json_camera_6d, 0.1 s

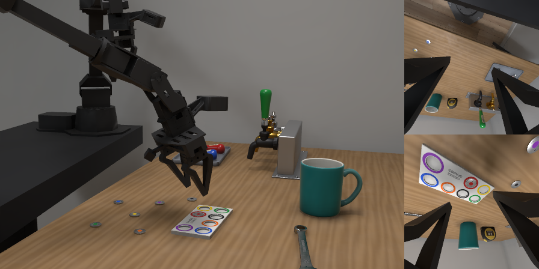R -11 90 819, 35 88 30, -46 -12 88, 66. L -188 -137 1044, 6 97 22, 19 -23 95, 66. Camera 1105, 1 -98 -19
{"right": {"position": [-0.011, 0.090, 0.819], "rotation": [-0.815, 0.451, -0.364, -0.459, -0.119, 0.881], "gripper": 0.066}, "left": {"position": [-0.188, -0.137, 1.044], "rotation": [-0.981, 0.013, 0.196, 0.188, -0.231, 0.955], "gripper": 0.066}}

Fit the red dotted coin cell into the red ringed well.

{"right": {"position": [-0.018, 0.065, 0.812], "rotation": [-0.813, 0.457, -0.361, -0.458, -0.119, 0.881], "gripper": 0.066}, "left": {"position": [-0.188, -0.137, 1.044], "rotation": [-0.981, 0.012, 0.195, 0.187, -0.231, 0.955], "gripper": 0.066}}
